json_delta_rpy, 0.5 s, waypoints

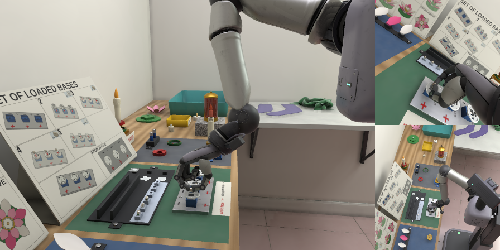R 398 -75 41, 9 28 -96, 99 -10 7, 0, tips 15 30 90, 16 45 92, 5 38 54, -8 36 48. Base. Camera 304 532 353, 16 -96 -25, -99 -16 -1

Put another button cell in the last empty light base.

{"arm": {"position": {"x": 0.1, "y": -0.9, "z": -6.9}, "rotation": {"roll": -0.5, "pitch": 0.4, "yaw": -0.5}, "thumb": {"thumb_x": 0.5, "thumb_y": 3.0, "thumb_z": -1.3}, "index": {"index_x": 1.1, "index_y": -3.6, "index_z": -2.6}, "middle": {"middle_x": 0.0, "middle_y": 0.1, "middle_z": 0.0}, "ring": {"ring_x": 0.0, "ring_y": 0.0, "ring_z": -0.1}}, "base": {"forward": 0.1, "left": 0.0, "turn_left": 0.0}}
